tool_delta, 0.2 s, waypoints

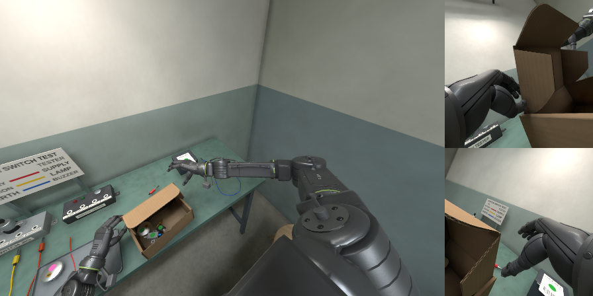R -191 493 406, -69 72 -5, -69 -63 36, 74, tips 13 -4 105, 18 83 105, 3 82 105, -11 83 102, -23 81 89. L -362 574 247, 22 52 82, 14 82 -56, 13, tips 14 -31 101, 17 -56 104, 3 -56 104, -11 -56 103, -23 -58 92. Base. Camera 1504, 0 64 77, 100 0 0

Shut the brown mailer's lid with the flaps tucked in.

R510508490507496504501t500500500i500500500m500500500r500499500l500501499 L500500500500500500507t499507502i500500501m500500500r500504500l500505500 B500500500
